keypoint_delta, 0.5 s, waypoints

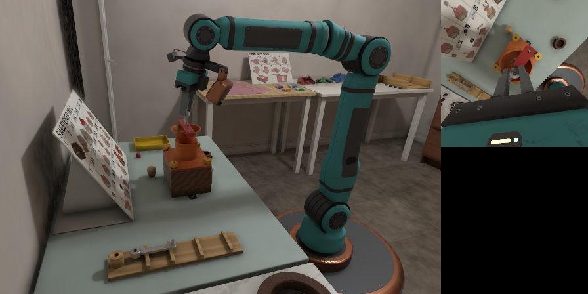R -93 256 871, -20 98 7, 36 0 93, 20. Base. Camera 506, 2 39 92, 100 -4 0

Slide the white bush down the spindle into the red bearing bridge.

R500524500503500508497500491 B500500500
